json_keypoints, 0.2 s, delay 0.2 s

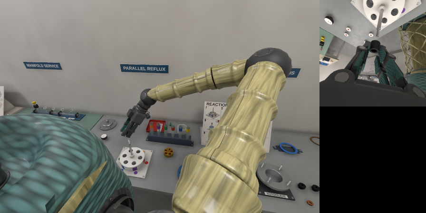R 533 145 250, -37 48 -79, -80 -60 0, 22. Base. Camera 24 -238 789, 79 29 -54, 32 -95 -4
{"arm": {"points": [577.5, 86.8, 345.4, 549.8, 157.7, 250.2, 515.9, 132.1, 250.4]}, "base": [0.0, 0.0, 0.000]}

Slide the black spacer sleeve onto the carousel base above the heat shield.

{"arm": {"points": [576.9, 87.2, 315.3, 543.7, 154.1, 220.3, 520.8, 136.8, 220.4]}}
